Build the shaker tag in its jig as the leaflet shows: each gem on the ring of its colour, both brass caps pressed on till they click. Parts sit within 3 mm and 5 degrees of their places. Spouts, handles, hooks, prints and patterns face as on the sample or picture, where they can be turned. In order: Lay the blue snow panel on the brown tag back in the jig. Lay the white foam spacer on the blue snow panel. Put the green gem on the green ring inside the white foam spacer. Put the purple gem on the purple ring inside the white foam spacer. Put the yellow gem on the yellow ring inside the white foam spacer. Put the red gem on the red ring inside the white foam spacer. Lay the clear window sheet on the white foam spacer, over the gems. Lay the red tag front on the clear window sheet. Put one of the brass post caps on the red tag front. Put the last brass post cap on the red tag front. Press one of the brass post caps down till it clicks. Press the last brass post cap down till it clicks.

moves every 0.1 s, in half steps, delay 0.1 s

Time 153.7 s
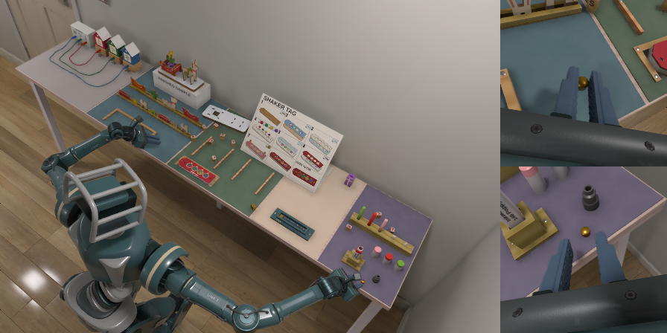C551 R633870406573557537547498412027e523842359 L427873576578557526532500405012e322866527

L578500432500532500500
L573498435500530500500
L562498444500526500500
L549500455500522500500
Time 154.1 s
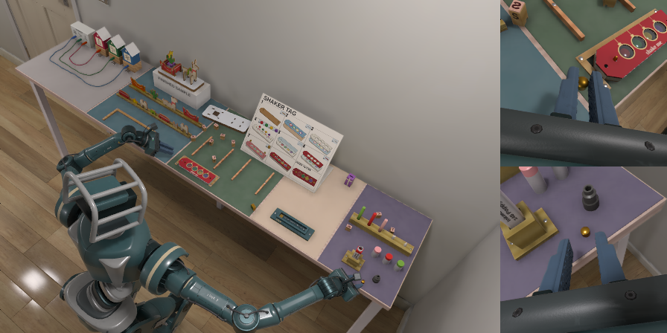C551 R633870406573557537547498412027e523842359 L444872561581558507509500400012e335871532

L533500469498514500500
L522500480498508500500
L511500489500504500500
hold
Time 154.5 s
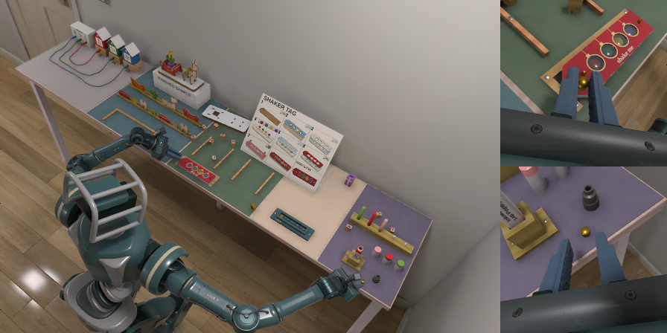C551 R633870406573557537547498412027e523842359 L452872553582558497496499400012e343873534

hold
hold
hold
L514504501
L526508501
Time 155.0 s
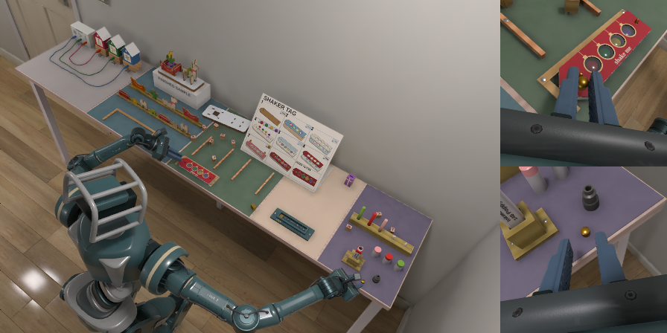C551 R633870406573557538547498412027e523842359 L453872553582558496496499400012e343873534

L524508499
L516508500
L508510501
L504512500
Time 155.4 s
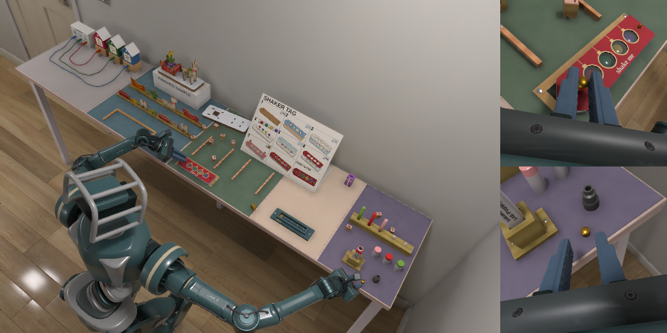C551 R633870406573557537547498412027e523842359 L458874553582558496496499400012e348874534

L502512498
L500512500
hold
hold
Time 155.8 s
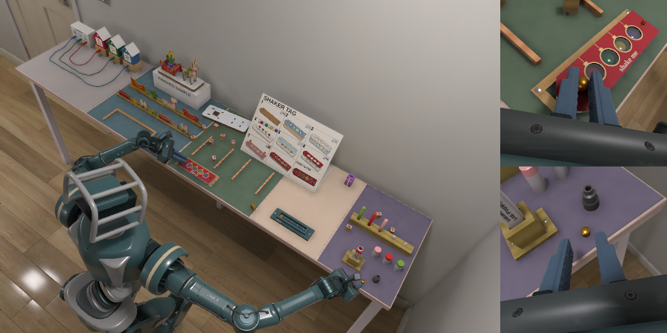C551 R633870406573557538547498412027e523842359 L458877553582558496496499400012e348875534

hold
L500500500500500500510
hold
hold
hold
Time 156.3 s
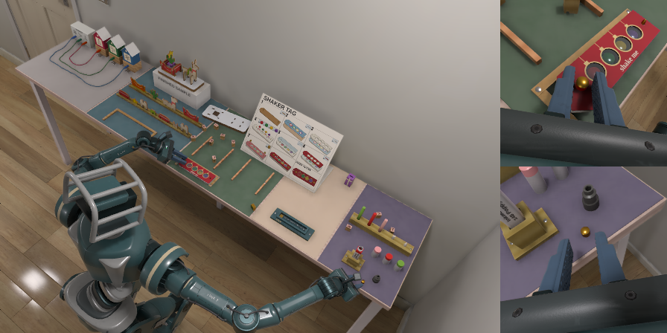C551 R633870406573557538547498412027e523842359 L458877553582558496496499400022e347875534

R510506505500500500495 L498490500500500500532
R523516512500500498500 L494470503
R534524518502500496500 L476462516
R538528518 L450472531
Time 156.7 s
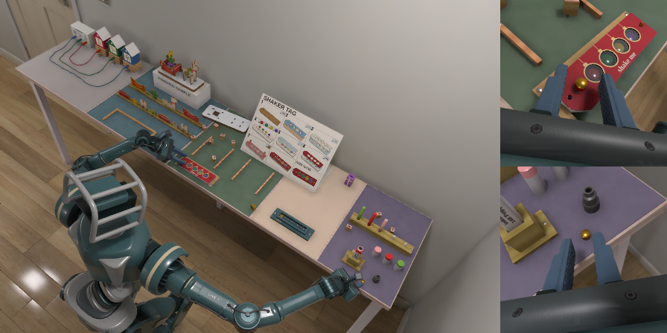C551 R636872407573557538547498412022e525843362 L457874553582558496496499400040e347874534

R532526517 L431482543
R523522512500500498500 L425486548
R514520505 L429488543
R508518503500502498500 L440490536
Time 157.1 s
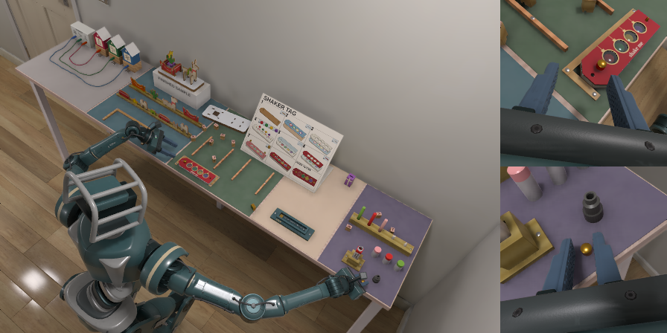C551 R643877411574555538547499412022e529849371 L444869561582558496496499400054e338870533

R506514503500502498478 L455492527
R502506500500500500500 L470494519
R500500500 L483498510
L494500503
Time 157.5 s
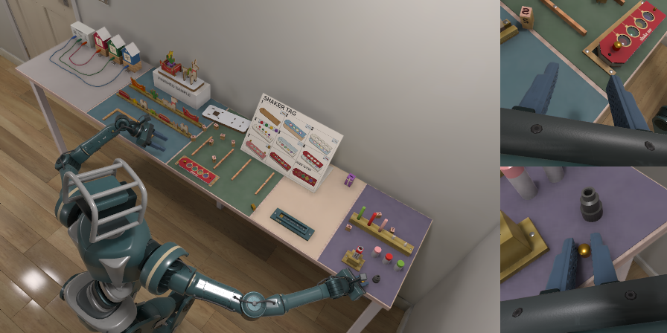C551 R644880411575554538546498411014e530850373 L433867568582557496496499400054e332867532

hold
hold
hold
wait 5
R500476500
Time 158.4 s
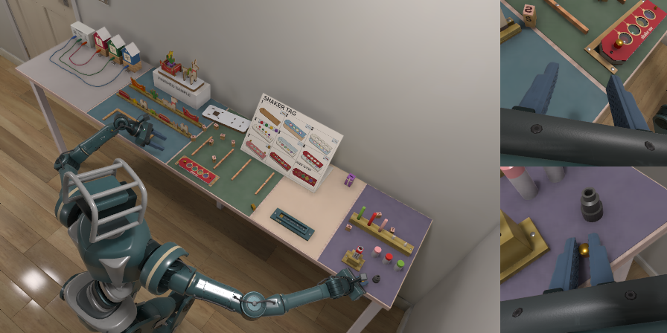C551 R644880411575554538546499411013e530850373 L433867568582558496496499400054e332867532

R496454504500498500500
R474452521500492500500
R449462541500484500500
R430470557500476500500
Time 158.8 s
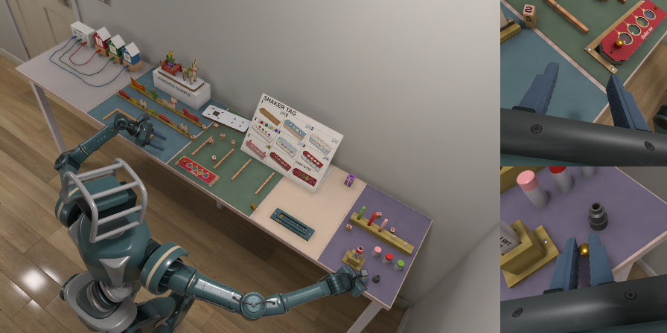C551 R641872413574554540549499413013e529847371 L433867568582558496496499400054e332867532

R416476568500472500500
R412478571500470500500
R412478571502470500500
R412480571502470502500
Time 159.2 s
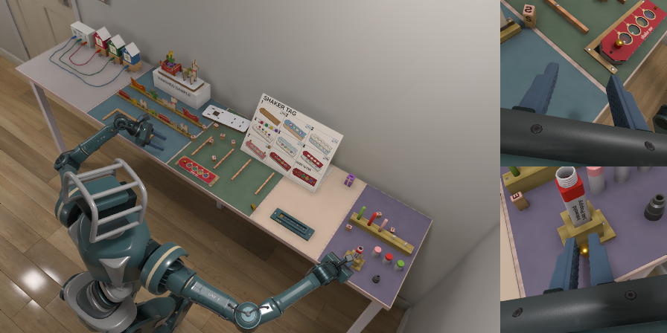C551 R624867427565554553564498423013e524842360 L433867568582558496496499400054e332867532

R410480571500470502500
R410482571500468500500
R410484569500470500500
R410488571500470500500
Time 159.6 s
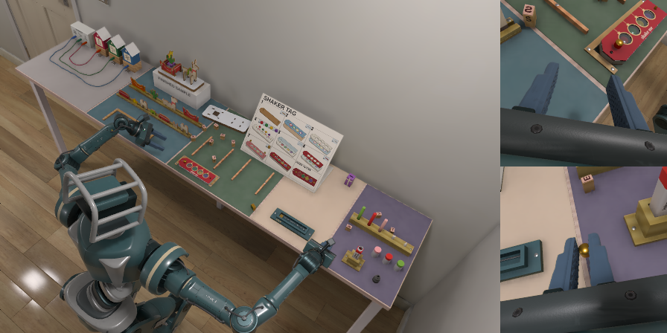C551 R605862442551554566580498440013e522839356 L433867568582558496496499400054e332867532

R410490571500470500500
R408494569500470502500
R408496569502470502500
R410500569502470500500
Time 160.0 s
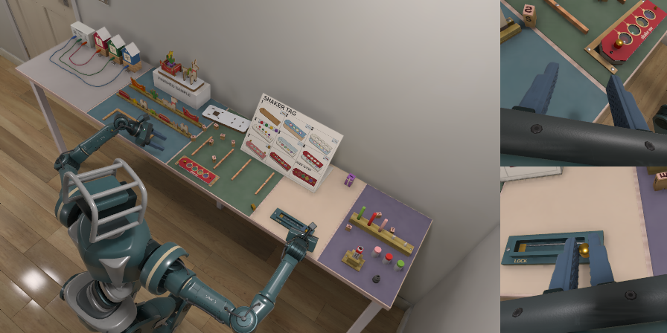C551 R585860458535555576591498459013e522840356 L433867568582558496496499400054e332867532

R408502569500468500500
R408500569500470500500
R408498567500470500500e519514534 Le500500500
R408500567500470500500e520512538
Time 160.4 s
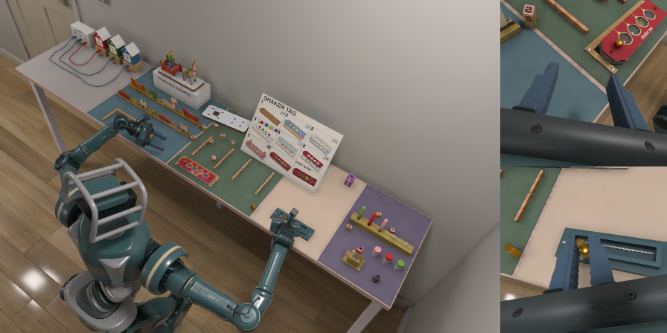C551 R565860473517555582598498481013e525843361 L433867568582558496496499400054e332867532

R410500567500470500500
R408506567500470502500
R409506565500470500500
R409510565500472500500
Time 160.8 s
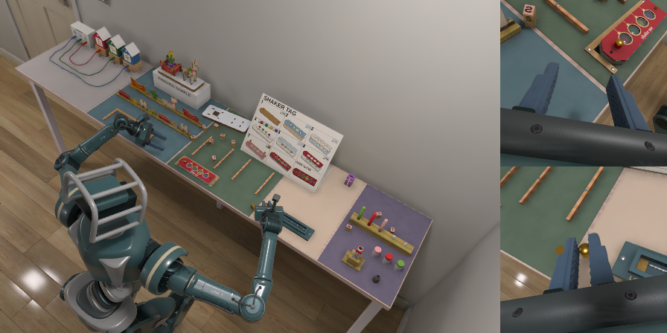C551 R545861488497555584600499504013e529847371 L433867568582558496496499400054e332867532

R409512565502472500500
R411516563500470500500e513520566
R411518563500470500500e510518573
R411518563500472500500
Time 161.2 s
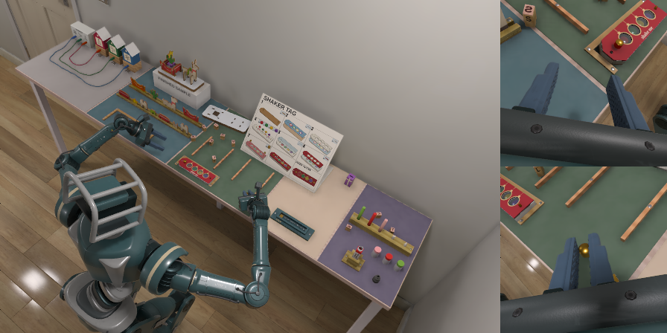C551 R525864502479555581597499526013e533852386 L433867568582558496496499400054e332867532

R411520561500472500500
R413520561500472500500
R417520560500472500500
R426518551502476500500
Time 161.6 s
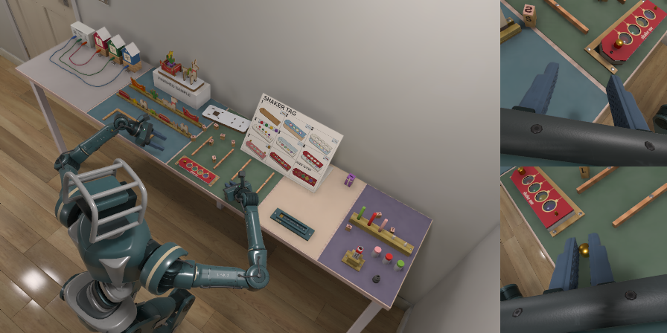C551 R505868516462555574589499546013e533856404 L433867568582558496496499400054e332867532

R439516540500482500500
R457510528500486502500
R474504519500492500500
R487502509500496500500
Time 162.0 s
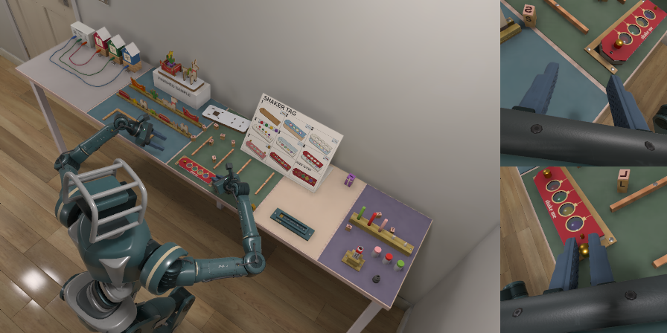C551 R492872526451555567580499560013e531860417 L433867568582558496496499400054e332867532

hold
hold
hold
hold
R493506511
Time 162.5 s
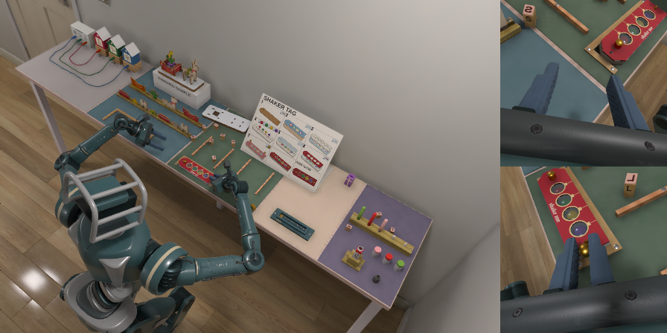C551 R490872527449555567579499561013e530860419 L433867568582558496496499400054e332867532

R486510521
R484510520
R488508515
R495510510
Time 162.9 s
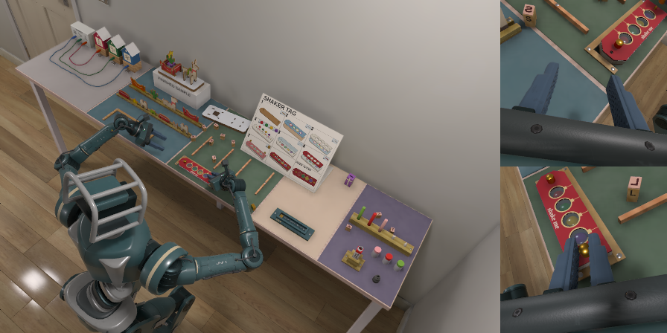C551 R487874530449555566579499561013e529861423 L433867568582558496496499400054e332867532

R498512504
R498512500
R500512500
hold
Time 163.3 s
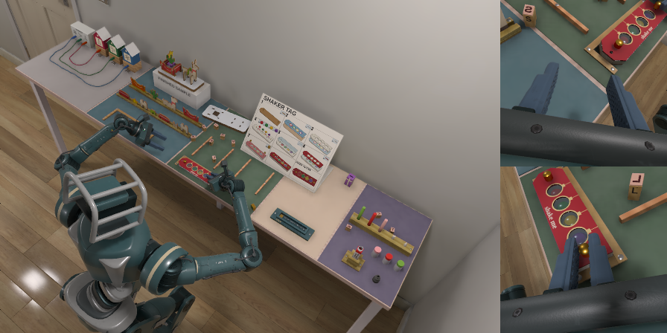C551 R487876531449555567579499561013e528862423 L433867568582558496496499400054e332867532

R500502500
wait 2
R500500500500500500510
hold
R500500500
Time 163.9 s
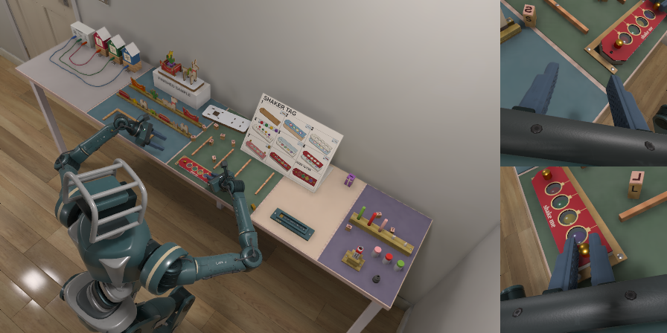C551 R487877531449555567579499561018e528862423 L433867568582558496496499400054e332867532

hold
R498488500500500500477
R496468504498502498500
R485464510491502493500
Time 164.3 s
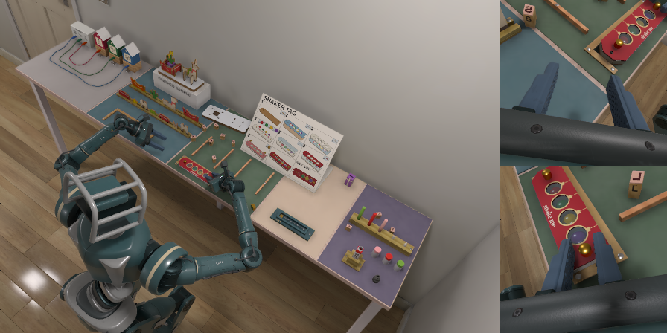C551 R487876531449555567579499561022e528862423 L433867568582558496496499400054e332867532

R472482517481504486500
R463498524476508481500
R461502526472508481500
R459500526472508481500
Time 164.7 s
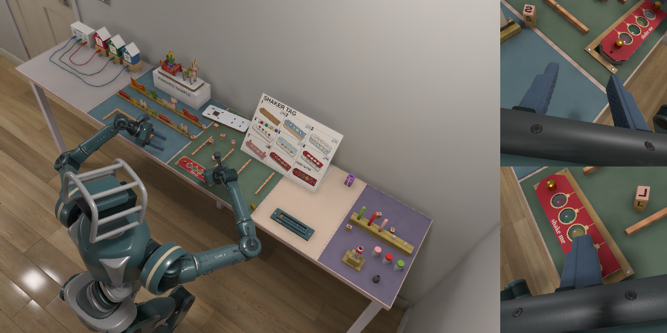C551 R481871535457567561581499558000e526854433 L433867568582558496496499400054e332867532

R457500526472508481500
R457500526470508481500
R457500526470508481500
R459498526472508481500
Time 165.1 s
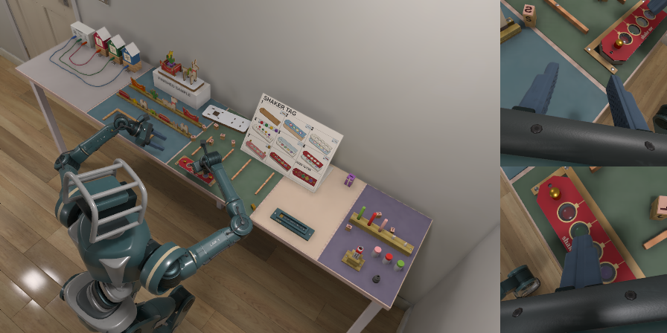C551 R472872541471584546585500553000e517843449 L433867568582558496496499400054e332867532

R459498526472506483500
R461498522473506485500
R468498517477506488500
R477498512483504490500
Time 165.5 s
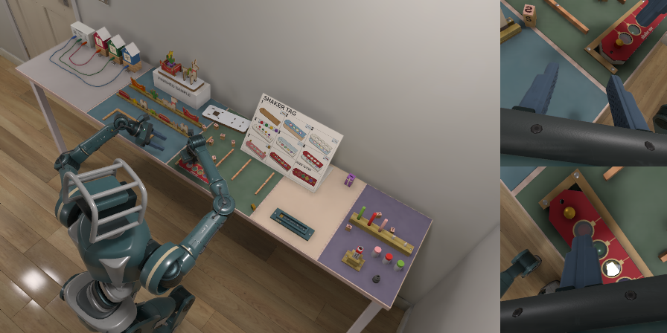C551 R463871546484595527587500549000e500834464 L433867568582558496496499400054e332867532

R483498508491502493500
R489500505494502495500
hold
hold
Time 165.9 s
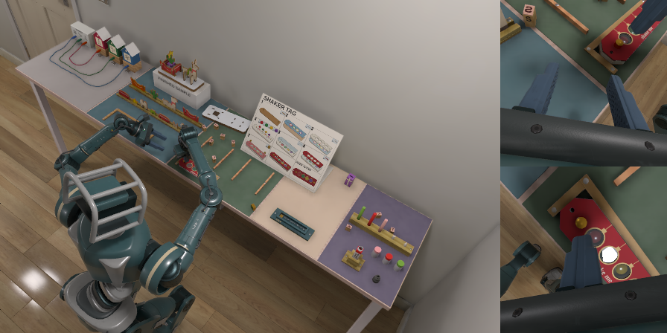C551 R459871548490598519588500547000e489831469 L433867568582558496496499400054e332867532

hold
hold
hold
R495514514
R489526525
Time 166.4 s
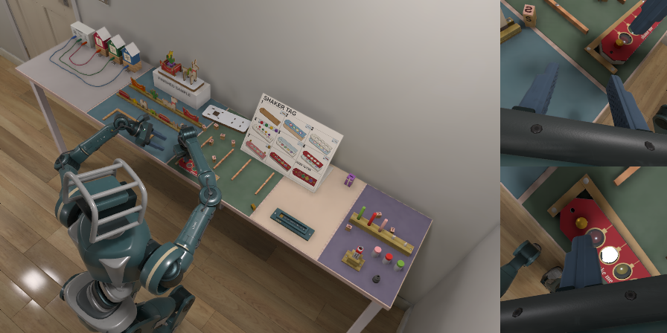C551 R459871549490598518589500546000e489831469 L433867568582558496496499400054e332867532

R490530519
R495526508
R500524502
R500526502
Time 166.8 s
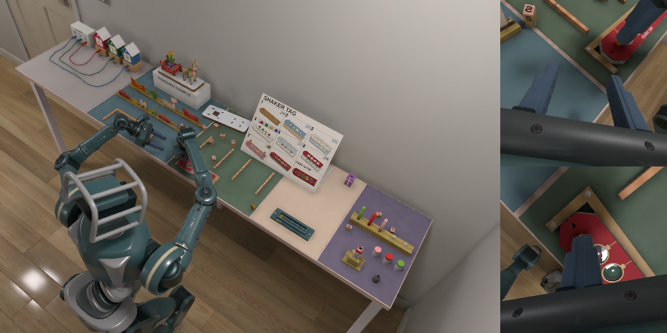C551 R458877552490598518589500547000e485834472 L433867568582558496496499400054e332867532

R500534502
R500540502
R498540504
hold
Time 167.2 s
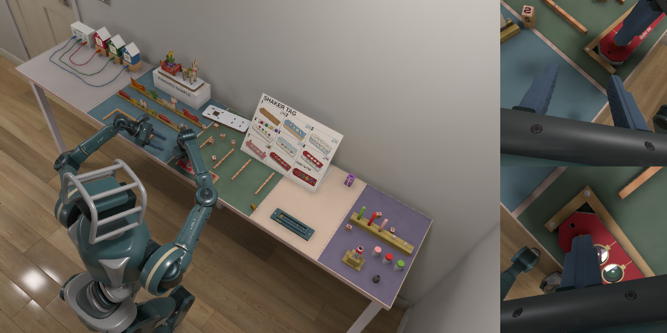C551 R458877552490598520589499546000e486834471 L433867568582558496496500400054e332867532

hold
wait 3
R498518502
R502496500
R515480490
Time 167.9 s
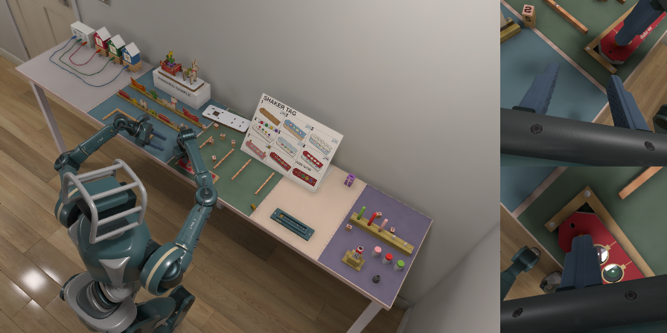C551 R458877552490598519589500546000e485834471 L433867568582558496496499400054e332867532

R533468475
R557476460
R574492447
R583502442
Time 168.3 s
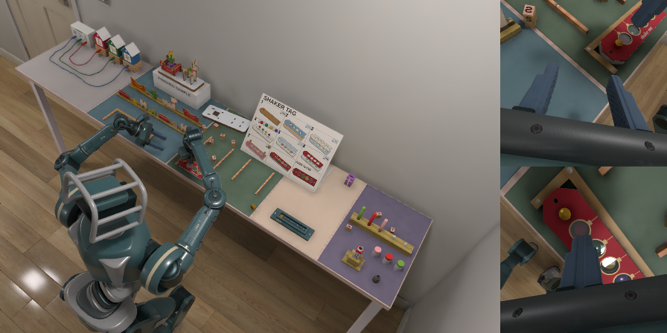C551 R467872545491598519589500547000e494832467 L433867568582558496496499400054e332867532

R581502442
R572500447
R561502456
R541514470
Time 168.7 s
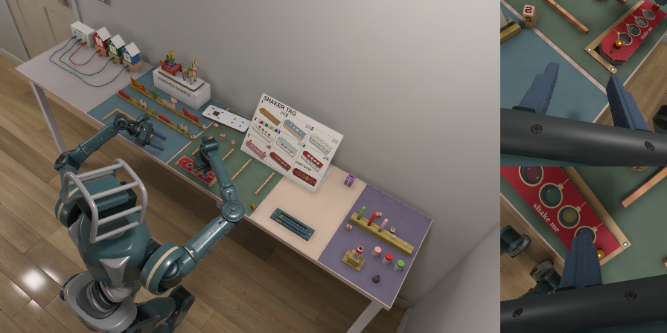C551 R484872533490598519589500546000e511833455 L433867568582558496496499400054e332867532

R524524482
R509526495
R502522500
R500522500
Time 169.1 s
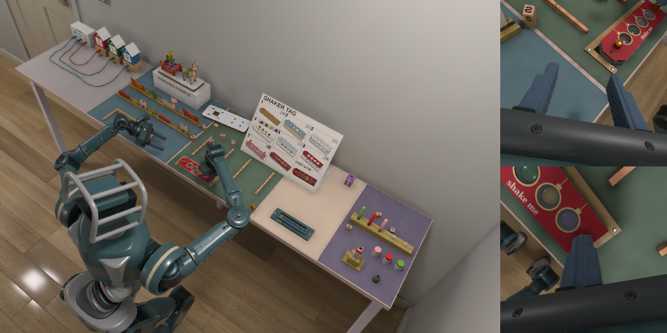C551 R488877530490598519589500547000e516836450 L433867568582558496496499400054e332867532

R500530500
R498536502
R498540502
R500542502
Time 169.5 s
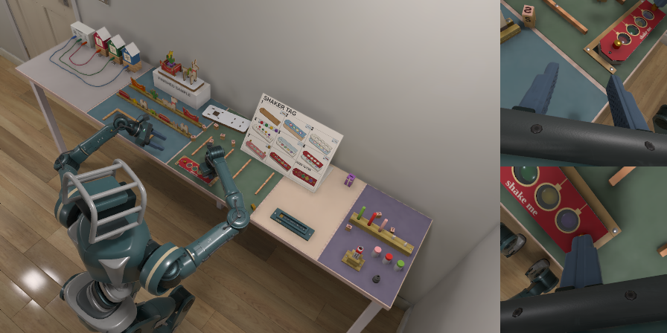C551 R488877530491597520589499546000e516837450 L432867568582557496496500400054e332867532

hold
hold
R500520502
R500498500496500502540
R503472494502500502540
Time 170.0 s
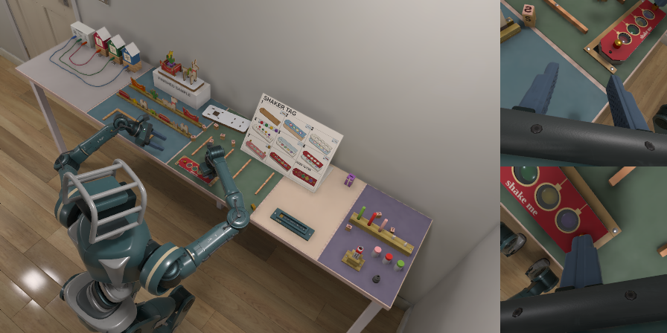C551 R488877530490598519588500547000e516837450 L432867568582558496496499400054e332867532

R505448488508500505540
R510444477517500510540
R517452468525500513540
R520454464529500515535
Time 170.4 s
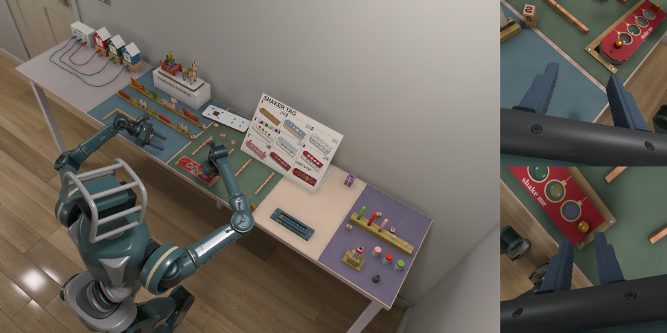C551 R490867526485595528589500547029e520834445 L433867568582558496496499400054e332867532

R518454464529500515500
R515462469525500513500
R515470475519500510500e524506444
R510478483513500507500 Le502502500
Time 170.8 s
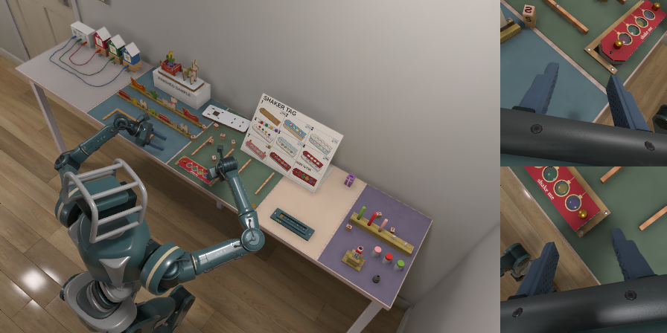C551 R494858519477585547589499546060e529837429 L433867568582558496496499400054e332867532

R505486488508500505500
R503496494
R500498500502500502500
R500500500
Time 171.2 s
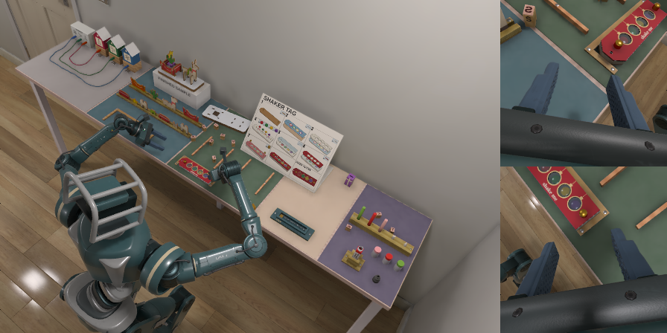C551 R495855517474582551589499546060e531838423 L433867568582558496496499400054e332868532

hold
R500502502498500498460
R495510508492500495460
R492520515488500495460
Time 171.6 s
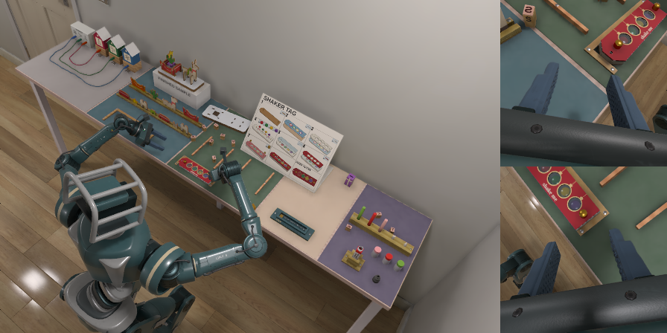C551 R495856517475583550589499546052e531838423 L433867568582558496496499400054e332868532

R490524519487500493460
R490524519485500492462
R490522519485500492500
R490522519485500492500
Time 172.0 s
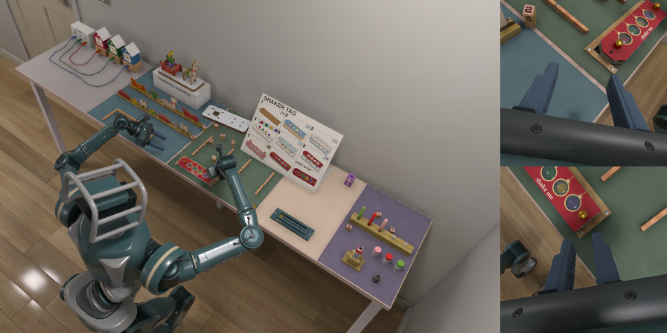C551 R493861521479589541589500546016e528836431 L433867568582558496496499400054e332868532

R490522521485500492500
R490524519485500490500
R490524519485500490500
R490522519485500492500
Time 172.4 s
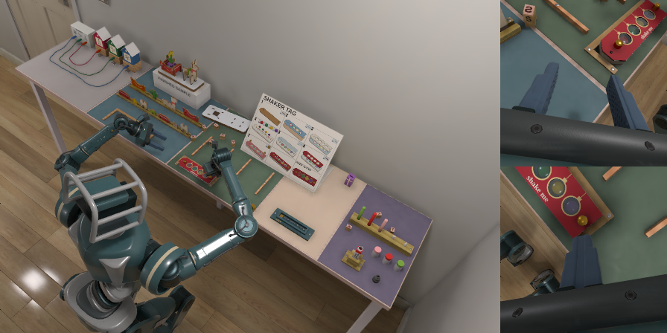C551 R490866525485594530589500546000e523835440 L433867568582558496496499400054e332868532

R490522519485500492500
R490526517487500493500
R493530513492500495500
R497534506496500498500
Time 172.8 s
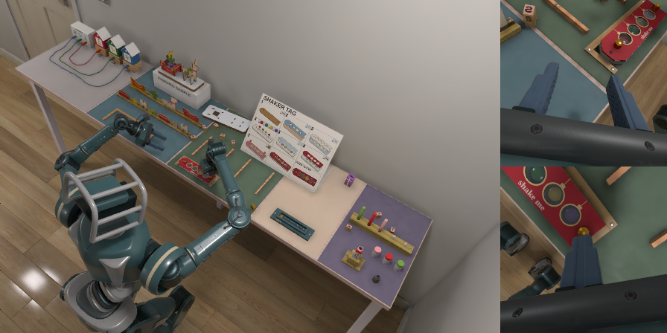C551 R488871529490597520589500546000e517833449 L433867568582558496496499400054e332868532

R500532502
R498526502
R500524500
R500524500
